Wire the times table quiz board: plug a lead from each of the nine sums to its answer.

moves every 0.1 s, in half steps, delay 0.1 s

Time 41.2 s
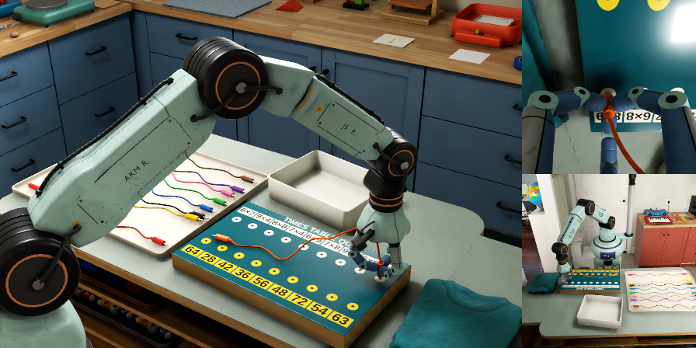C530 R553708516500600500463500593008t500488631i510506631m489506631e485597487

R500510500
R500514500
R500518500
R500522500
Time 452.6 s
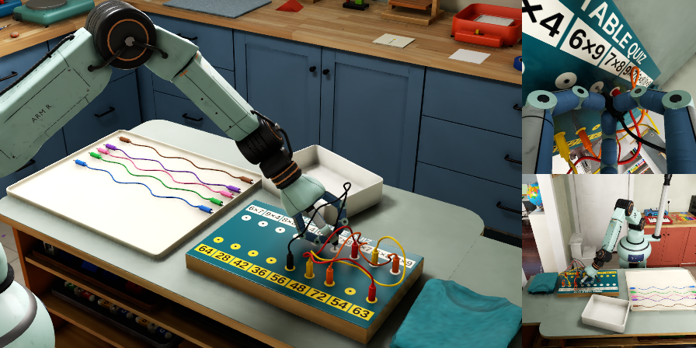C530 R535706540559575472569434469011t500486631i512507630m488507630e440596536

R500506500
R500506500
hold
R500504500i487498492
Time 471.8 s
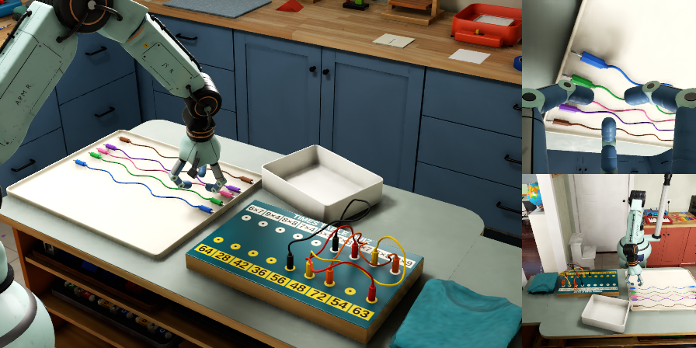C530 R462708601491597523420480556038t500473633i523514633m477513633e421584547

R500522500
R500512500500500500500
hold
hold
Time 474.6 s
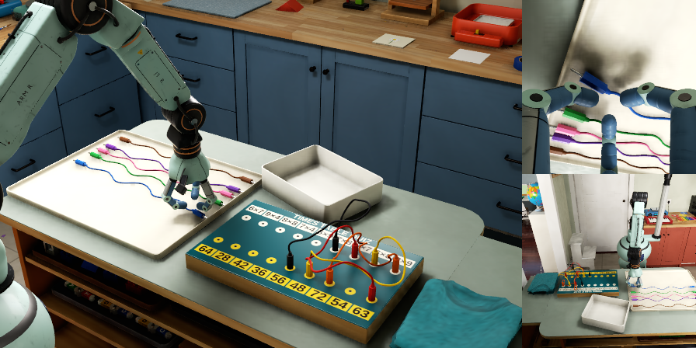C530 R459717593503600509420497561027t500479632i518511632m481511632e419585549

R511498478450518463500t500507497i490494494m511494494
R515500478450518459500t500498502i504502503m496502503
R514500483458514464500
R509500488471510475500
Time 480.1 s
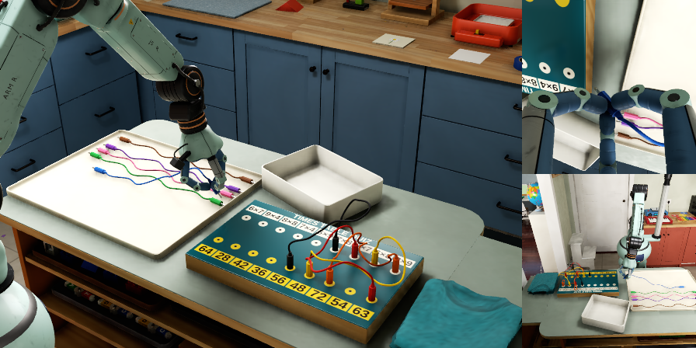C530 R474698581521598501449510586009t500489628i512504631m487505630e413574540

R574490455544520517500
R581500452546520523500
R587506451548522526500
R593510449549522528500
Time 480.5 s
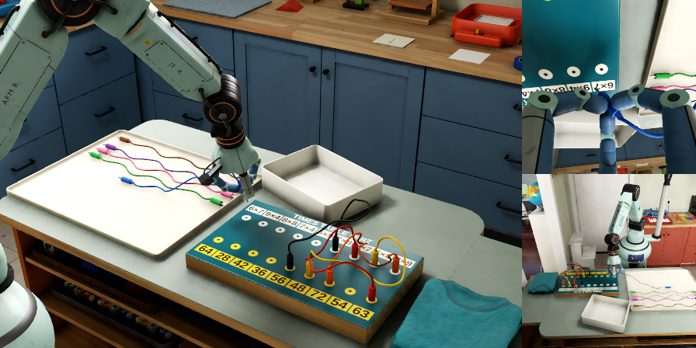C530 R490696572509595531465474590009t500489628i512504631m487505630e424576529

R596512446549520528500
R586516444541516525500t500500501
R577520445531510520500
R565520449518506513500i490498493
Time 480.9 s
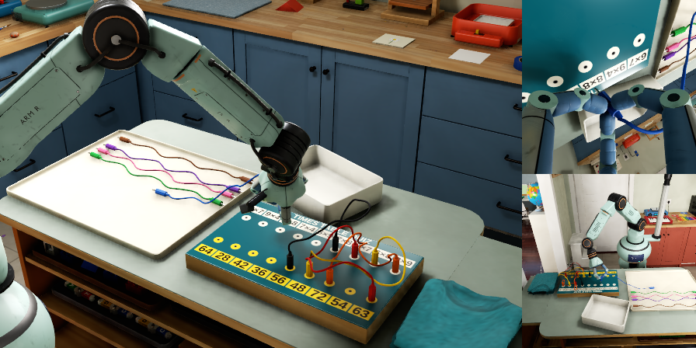C530 R510698560497579561487439578009t500489628i512504631m487505630e444591518

R552520454508504507500
R539516463
R530510472
R523506479
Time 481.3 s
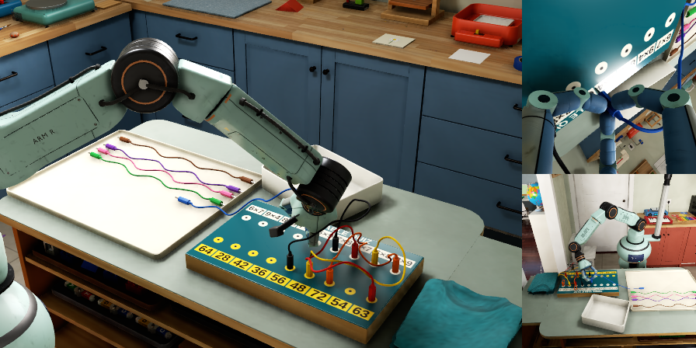C530 R522702549494573568494432573009t500489629i512504631m487505630e455606509

R513504486
hold
Rt500504499i489496494m511496494
hold
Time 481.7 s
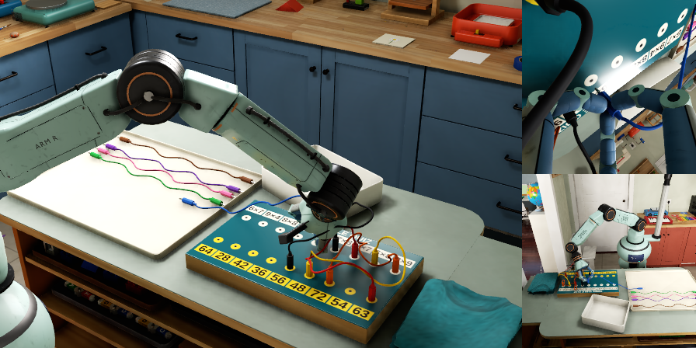C530 R525703547494573568494432573009t500489629i512504631m487505630e456608507

Rt500504499
Rm511496494
Rt500502500i490497494m510496494
Rt500500502i492499496m508498496
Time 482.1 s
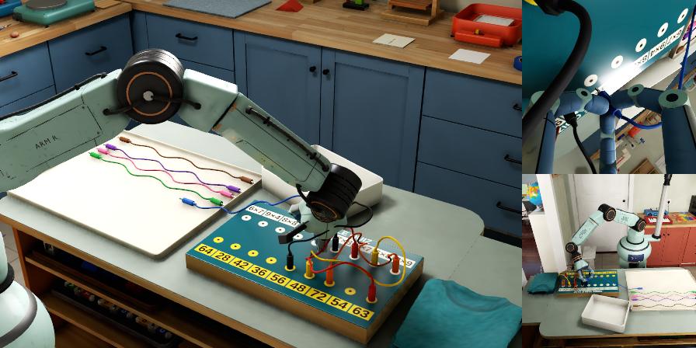C530 R525703547494573568494432573008t500491628i512504632m488505632e455607508

Rt500499502i494499497m506499497
Rt500498503i495500498m505499498
Rm504499498
R499502498497500504500t500498502i496501499m503500499
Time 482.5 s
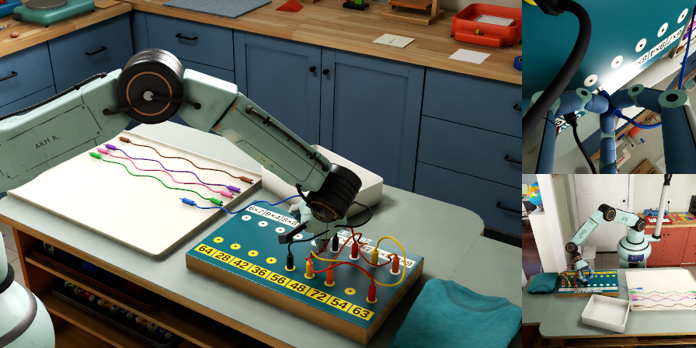C530 R525703547494573568494432573008t500490630i512504633m488505633e456607508

R498504496492500511500
R498504496491498512500i497501499
R499506498t500497501i500502500m500502500
R501508502i500502499
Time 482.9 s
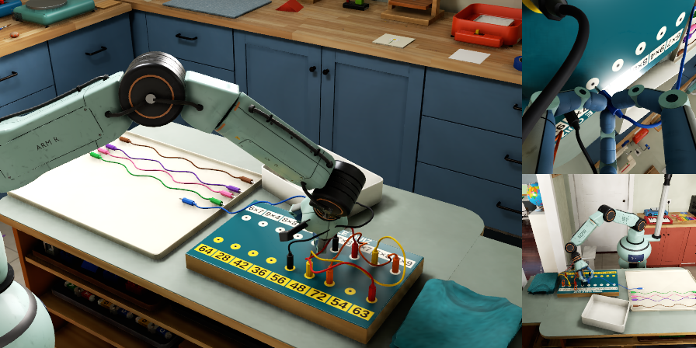C530 R524703546490576564497435576010t500488632i512505633m487505633e456609508

Ri500502499m501502499
Ri499502499
R500500500
hold
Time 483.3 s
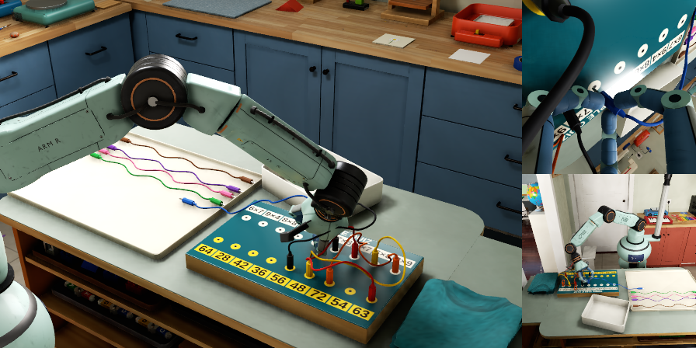C530 R524705546489576564497436576013t500486633i513507633m487508633e457610508

Ri498500499
hold
R501500502504500500500m502499499
R501502502509502500500
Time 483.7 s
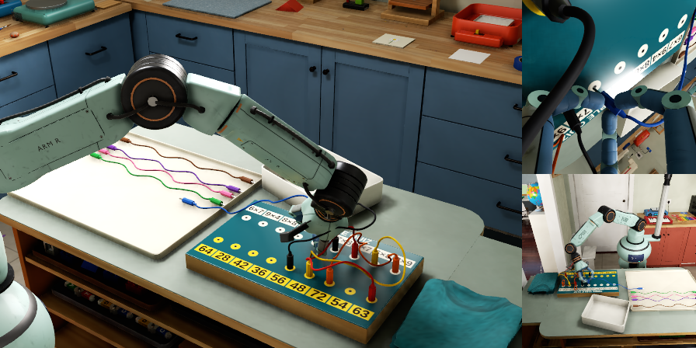C530 R524705546489576564497436576014t500486633i513508633m487508633e457610508

R501502502512502501500i498499499
R500502504514502501500
R499502503512502501500
hold
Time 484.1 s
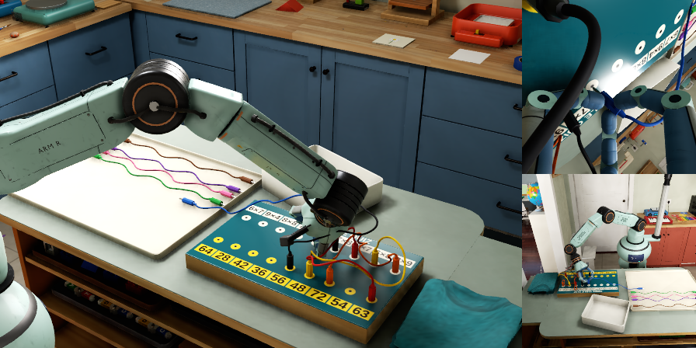C530 R525705547490571570498429571013t500486633i513507633m487507633e458612507

Rm502499499
Ri497499499
hold
R500500500498502501500m503499499
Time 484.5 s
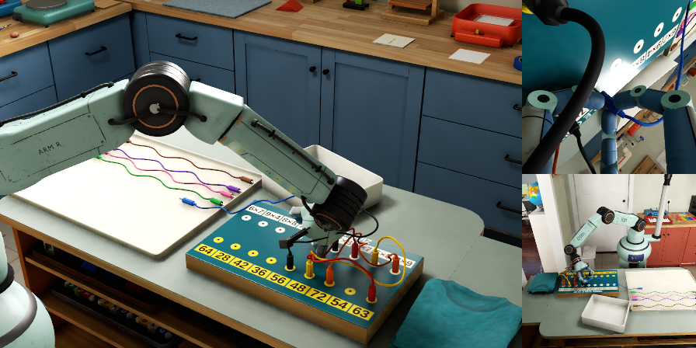C530 R525705547490569572499428569013t500486633i513507632m487507633e458612506

R500500500498506501500
R499500503498510501500
R499500503497514499500
R500500500497516499500i497500499
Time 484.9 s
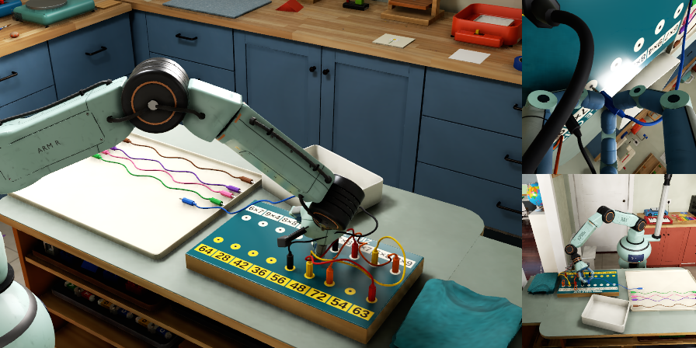C530 R525705547493570571502429570012t500486633i512507633m487507633e457610507

R500500500498512501500m503500499
R500502500500508500500
R500500500500504500500
hold
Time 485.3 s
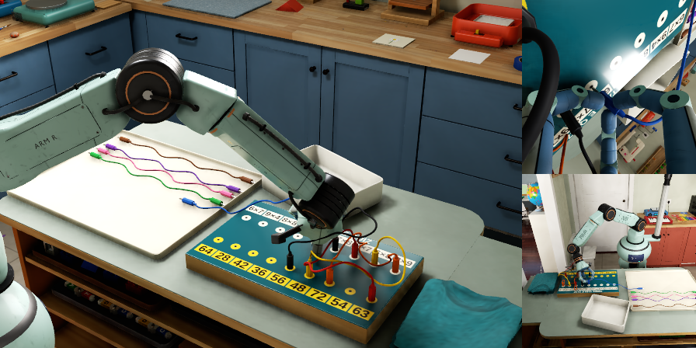C530 R525705548500571571508429570012t500486633i512507633m488507633e455607507

Ri497501499
hold
Rm503500498
Ri497500498
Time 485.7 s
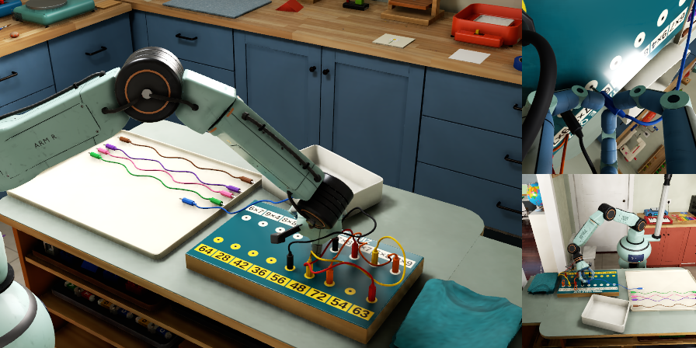C530 R525705548500571571509430570012t500486633i512507633m487507633e455607507

hold
hold
hold
R501502502
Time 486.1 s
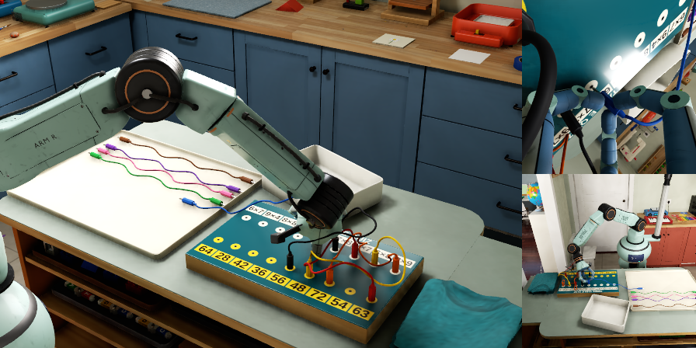C530 R525705548500571571509430570013t500486633i512507633m487507633e455607507

Rm504499498
R499502503
R498504501
R500504500
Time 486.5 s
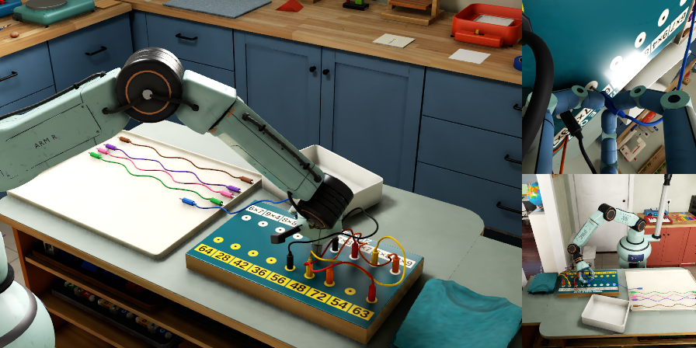C530 R525705548500571571509430570013t500486633i512507633m488507633e455607508

R502504499
R499504498
R499504498t500501500
hold
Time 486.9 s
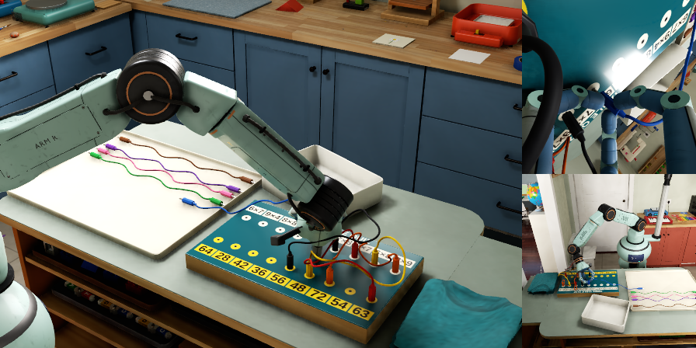C530 R525706548500571571509430570013t500486633i512507633m488507633e455607507

hold
hold
Ri497499498
R500502500495498498500
R501502497486492496500
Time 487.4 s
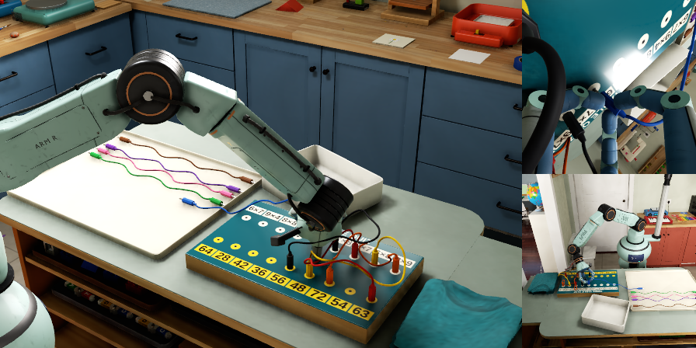C530 R525706548500571570509430571012t500486633i512507633m488508633e456607507

R499500498479486495500
R500500500475482495500
R502500499471480493500
R501500497468480492500i496499498m504498497
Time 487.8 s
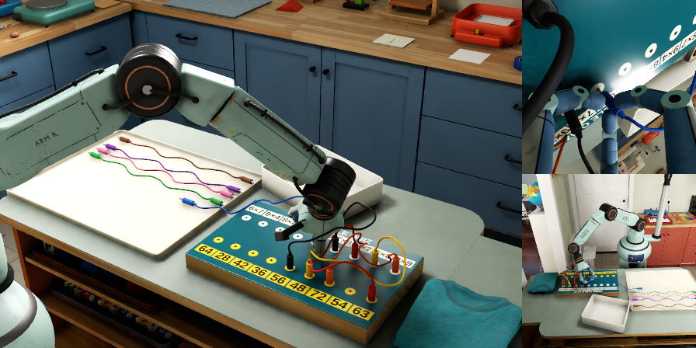C530 R525707547496582557497442582012t500487633i513507633m488508633e454606510

R502500499467480490500
R502500499465478490500
R501500502464476492500m504498498
R501500502466478491500
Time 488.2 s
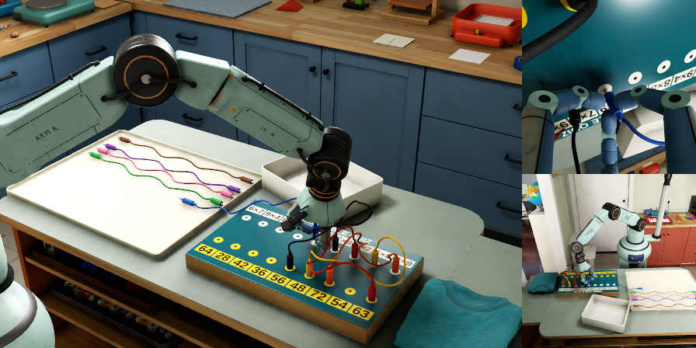C530 R525707546495594534479466592012t500487633i513507633m487507632e452604516

R501502502467480490500i495499498
R499502503468480492500
R499500503472482495500
R501502502477486495500m505499498
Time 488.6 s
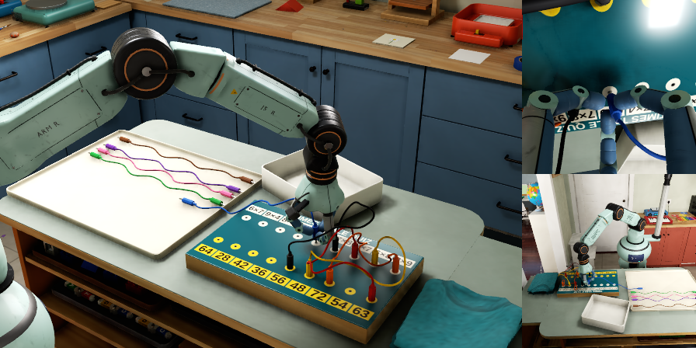C530 R525707545497599510464489593012t500487633i513507633m487506633e451604523

R500502500484490495500
R500502500492496498500i495498498m506500498
hold
R500502500500500500500
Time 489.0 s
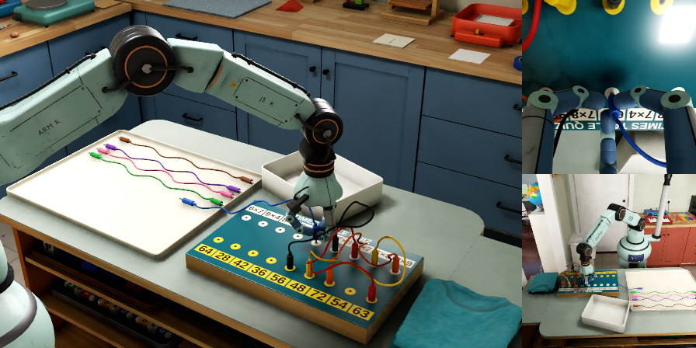C530 R526707545500600500458500591012t500487633i513507633m487506633e449604527

Rm506500497
Ri494499498
R500504500m506500497
R500506500i494500498
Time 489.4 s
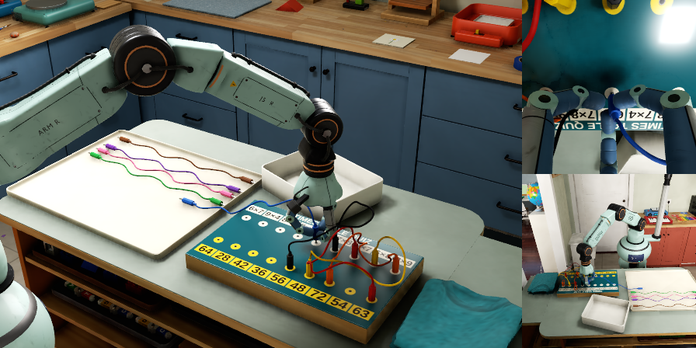C530 R525707545500600500458500591012t500487633i513506633m487507633e449604527

R498506501i494500497
R497506504i493500497m506500497
R498506505
R498506505i493501497
